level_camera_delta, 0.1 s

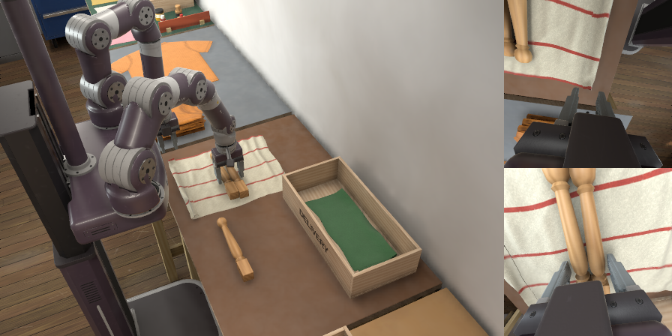R -143 1096 1202, 0 100 1, 93 0 37, 69. L -359 1037 1306, 0 100 0, -93 0 -37, 35. Base. Camera 1923, -4 66 75, 100 6 0

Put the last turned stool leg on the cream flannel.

R502475497 L500500500500500500500 B500500500
